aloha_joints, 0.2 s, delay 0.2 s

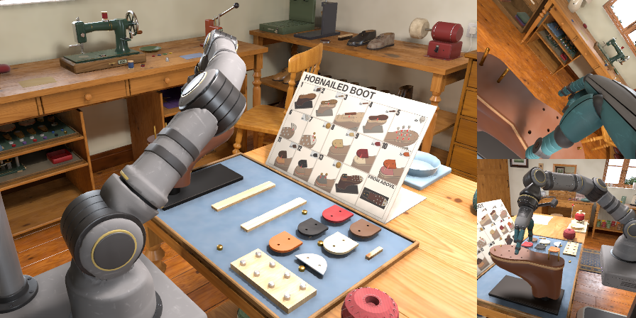R joints 8 52 72 68 -25 61 -43, 467 348 215, 2 0 -100, -1 100 0, 60, tips 13 -10 103, 13 89 104, 5 37 65. Torso joints 502. Base. Camera -140 -553 609, 58 69 -43, 76 -64 -1
[0.132, 0.904, 1.260, 1.180, -0.444, 1.062, -0.744, 0.75, 0.013, -0.010, 0.103, 0.013, 0.089, 0.104, 0.005, 0.037, 0.065, 0.502, 0.000, 0.000, 0.000]

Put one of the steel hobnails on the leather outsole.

[0.382, 0.796, 1.344, 1.439, -0.378, 0.964, -0.712, 0.44, 0.013, 0.009, 0.091, 0.013, 0.073, 0.096, 0.005, 0.037, 0.062, 0.502, 0.000, 0.000, 0.000]
